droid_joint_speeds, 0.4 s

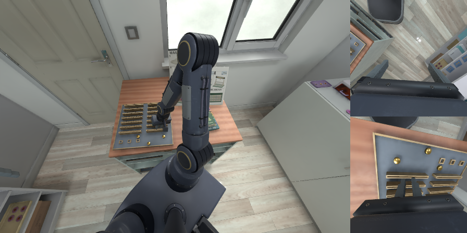R joints 9 25 -10 132 -9 8 16, 359 -245 79, 21 17 -96, 44 86 25, 16. L joints 3 19 -9 82 -17 75 -8, 471 358 301, 0 0 -100, 0 100 0, 110. Torso joints 574. Base. Head -46 56. Camera 22 -52 756, 39 -40 -83, -72 -69 0

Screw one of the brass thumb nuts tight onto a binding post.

[-1.08, 0.57, -0.35, -0.53, -0.11, 0.49, 0.87, 0.86, 0.00, 0.00, 0.00, 0.00, 0.00, 0.00, 0.00, 0.00, 0.000, 0.000, 0.000, 0.000, 0.00, 0.00]
